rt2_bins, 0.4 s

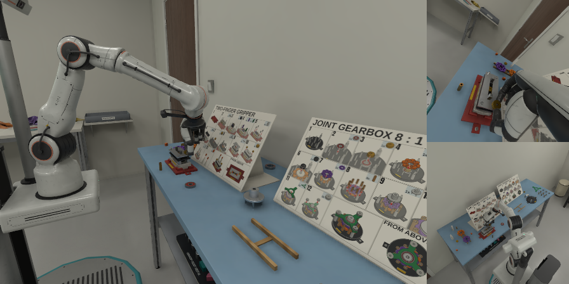R 558 -98 72, 2 3 -100, 27 96 3, 7, tips 22 44 155, 27 82 156, 9 63 99, -14 59 88, -31 58 79. Base. Camera 232 -1001 387, 43 86 -26, 89 -45 -1

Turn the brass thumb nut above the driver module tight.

0 128 128 128 128 128 128 226 123 122 129 131 134 129 128 128 128 128 128 128 128 128 128 128 128 128
